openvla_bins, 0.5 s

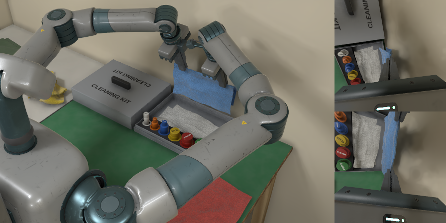R 196 -101 1428, 24 48 85, 53 -80 30, 2. L 58 -165 1501, 24 48 85, 53 -79 30, 2. Base. Camera 1048, 0 -76 -65

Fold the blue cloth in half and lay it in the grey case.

129 141 141 128 128 128 1 130 140 141 128 128 128 3 128 128 128
